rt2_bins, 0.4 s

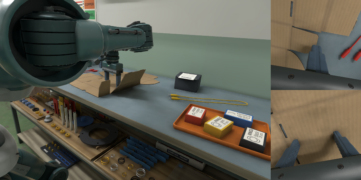R 485 74 15, 0 0 -100, 5 100 0, 75. L 604 304 60, 1 1 -100, 4 100 1, 0. Base. Camera -111 -560 307, 73 59 -34, 64 -77 4

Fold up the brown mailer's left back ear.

0 128 128 128 128 128 128 80 129 140 98 128 128 128 255 128 128 128
